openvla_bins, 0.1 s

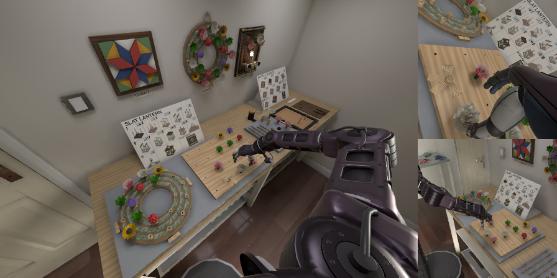R 170 115 709, 0 72 70, -94 -23 23, 61, tips 13 3 104, 20 76 106, 5 76 105, -8 33 56, -18 33 50. Base. Head -26 44. Camera 710, 0 -72 -70

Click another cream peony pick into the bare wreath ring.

129 129 130 128 128 128 192 128 128 128 128 128 128 128 128 128 128 128 128 128 128 128 128 128 128 128 128
